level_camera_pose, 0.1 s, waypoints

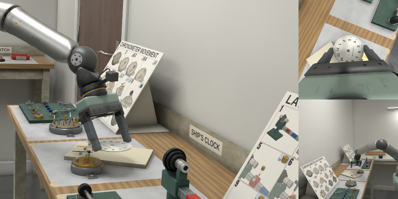R -71 356 1201, 41 85 -34, -65 0 -76, 97. Camera 431, 1 20 98, 100 -6 0
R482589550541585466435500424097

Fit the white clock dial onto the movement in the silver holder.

R469590548530585457418500443087
